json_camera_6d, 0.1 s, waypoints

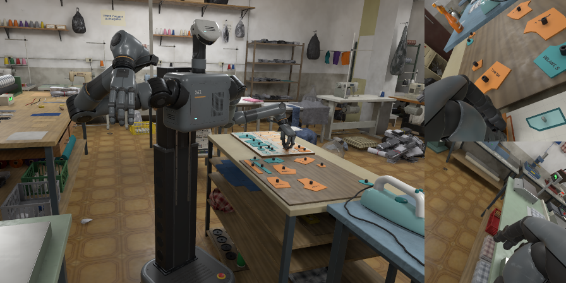R -238 -73 885, -4 96 28, 13 28 -95, 96, tips 17 -13 122, 29 106 123, 6 107 125, -18 107 121. L 447 31 1870, -4 96 27, -56 -25 79, 3, tips 16 -35 123, 24 -52 124, 6 -58 125, -14 -43 57. Base. Camera 583, 4 -96 -28
{"right": {"position": [-0.238, -0.073, 0.885], "rotation": [0.991, -0.001, 0.132, 0.127, 0.281, -0.951], "gripper": 0.096, "thumb": [0.017, -0.013, 0.122], "index": [0.029, 0.106, 0.123], "middle": [0.006, 0.107, 0.125], "ring": [-0.018, 0.107, 0.121]}, "left": {"position": [0.447, 0.031, 1.870], "rotation": [-0.829, 0.121, -0.547, -0.559, -0.246, 0.792], "gripper": 0.003, "thumb": [0.016, -0.035, 0.123], "index": [0.024, -0.052, 0.124], "middle": [0.006, -0.058, 0.125], "ring": [-0.014, -0.043, 0.057]}, "base": [0.000, 0.000, 0.000]}

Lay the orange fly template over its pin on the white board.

{"right": {"position": [-0.237, -0.074, 0.885], "rotation": [0.991, 0.001, 0.135, 0.129, 0.283, -0.950], "gripper": 0.096, "thumb": [0.017, -0.013, 0.122], "index": [0.029, 0.106, 0.124], "middle": [0.006, 0.107, 0.125], "ring": [-0.018, 0.107, 0.121]}, "left": {"position": [0.448, 0.034, 1.870], "rotation": [-0.826, 0.122, -0.551, -0.563, -0.245, 0.789], "gripper": 0.000, "thumb": [0.017, -0.043, 0.121], "index": [0.024, -0.049, 0.124], "middle": [0.006, -0.052, 0.122], "ring": [-0.013, -0.041, 0.058]}, "base": [0.000, 0.000, -0.001]}
